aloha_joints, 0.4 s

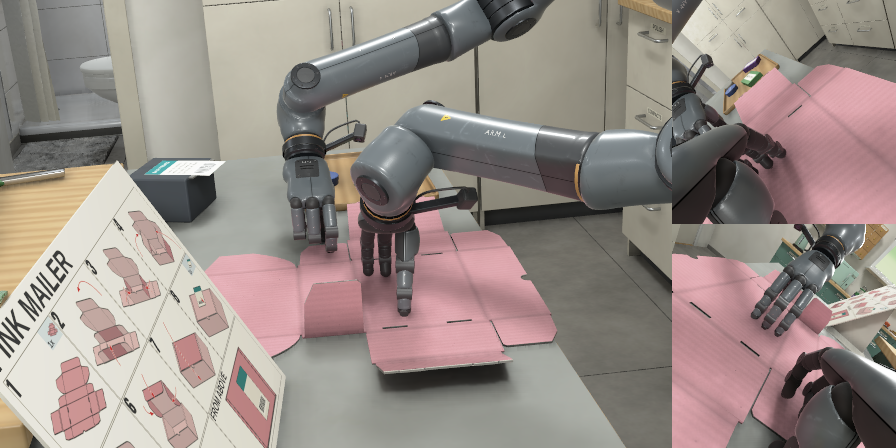R joints 36 34 -37 62 94 -68 -84, 572 -180 783, 1 12 -99, 0 99 12, 26, tips 18 16 108, 27 75 109, 6 44 75, -13 40 67. L joints 24 26 -45 93 62 -62 -49, 480 5 796, 2 -3 -100, 0 100 -3, 96, tips 17 11 121, 29 -107 123, 6 -107 124, -18 -106 121. Torso joints 727. Base. Camera 585 1178 1321, -2 -94 -35, -100 5 -7
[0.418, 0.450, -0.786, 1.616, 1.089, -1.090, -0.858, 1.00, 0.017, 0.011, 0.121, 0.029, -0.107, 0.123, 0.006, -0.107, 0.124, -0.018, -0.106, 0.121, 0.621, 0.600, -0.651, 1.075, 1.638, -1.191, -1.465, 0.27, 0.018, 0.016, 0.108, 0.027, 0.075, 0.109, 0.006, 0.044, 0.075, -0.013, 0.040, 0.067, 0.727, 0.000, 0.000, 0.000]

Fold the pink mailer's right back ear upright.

[0.432, 0.436, -0.807, 1.571, 1.077, -1.099, -0.854, 0.91, 0.017, 0.007, 0.122, 0.029, -0.106, 0.123, 0.006, -0.100, 0.127, -0.018, -0.107, 0.121, 0.632, 0.567, -0.654, 1.041, 1.642, -1.185, -1.478, 0.28, 0.016, 0.015, 0.110, 0.026, 0.074, 0.108, 0.006, 0.044, 0.074, -0.013, 0.040, 0.067, 0.726, 0.000, 0.000, 0.000]
